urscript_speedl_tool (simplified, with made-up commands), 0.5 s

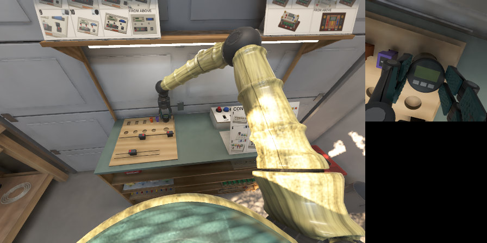R -128 606 696, -1 100 0, 99 1 12, 55. Base. Head -10 44. Camera 1520, 0 69 72, 100 0 0

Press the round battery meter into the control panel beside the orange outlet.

speedl(in_tool([0.001, 0.188, -0.097, 0.00, 0.00, 0.00]), a=5)
rq_move(152)
set_base([0.000, 0.000, 0.000])
set_head([0.00, 0.00])
